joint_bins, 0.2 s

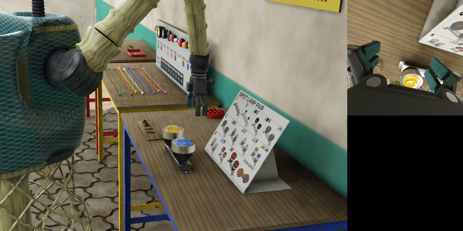R joints 141 12 12 116 -33 -32 59, 661 -195 160, -1 0 -100, -46 -89 0, 112. Torso joints 715. Base. Camera -685 -1515 751, 64 70 -31, 74 -67 3

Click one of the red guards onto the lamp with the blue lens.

109 130 132 99 131 118 120 255 129 128 128 128
